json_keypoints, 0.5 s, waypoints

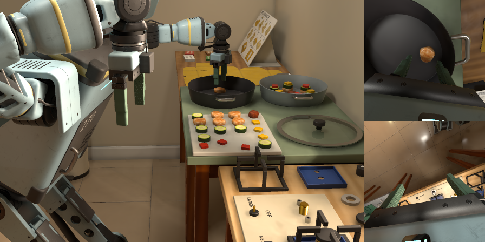R 339 -365 311, 0 0 -100, 0 100 0, 110. L 396 706 63, 0 -1 -100, 31 95 -1, 62. Base. Camera 606 -1213 629, -18 91 -36, 98 19 0
{"right": {"points": [338.6, -365.4, 430.6, 338.7, -430.4, 310.6, 338.7, -300.4, 310.7]}, "left": {"points": [396.4, 706.4, 183.0, 409.1, 744.7, 62.8, 383.7, 666.8, 63.2]}, "base": [0.0, 0.0, 0.000]}

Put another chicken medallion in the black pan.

{"right": {"points": [338.6, -365.5, 430.5, 338.7, -430.5, 310.5, 338.7, -300.5, 310.6]}, "left": {"points": [425.4, 608.1, 216.3, 439.5, 646.4, 96.2, 411.5, 569.4, 96.3]}, "base": [-0.3, -0.1, 0.000]}
